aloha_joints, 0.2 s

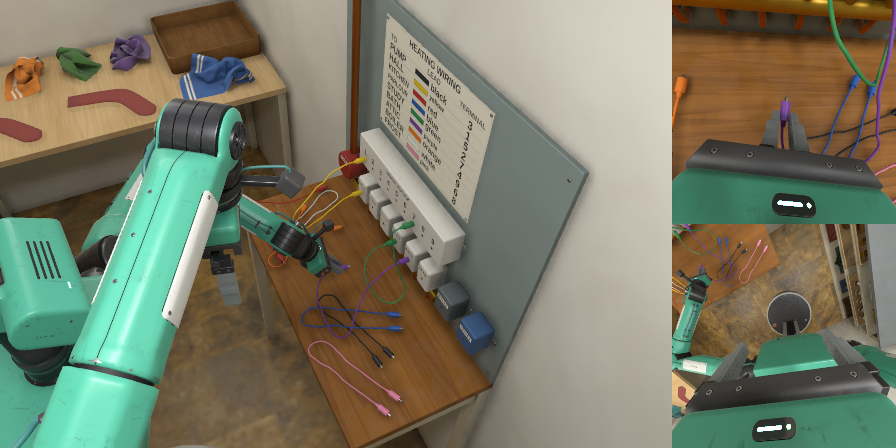R joints 160 13 -103 80 -24 107 -111, 347 6 1533, 0 0 -100, 0 -100 0, 110. L joints 35 77 -62 111 34 -44 59, 564 473 871, 62 6 -78, 9 -100 -1, 13. Torso joints 690. Base. Camera 417 -467 2110, 10 66 -74, 99 -16 -1
[0.603, 1.352, -1.077, 1.935, 0.601, -0.764, 1.034, 0.12, 2.789, 0.224, -1.802, 1.388, -0.412, 1.862, -1.940, 1.00, 0.690, 0.000, 0.000, 0.000]

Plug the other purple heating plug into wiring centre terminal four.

[0.619, 1.447, -1.035, 2.045, 0.648, -0.849, 1.103, 0.00, 2.788, 0.225, -1.802, 1.389, -0.413, 1.862, -1.941, 1.00, 0.690, 0.000, 0.000, 0.000]
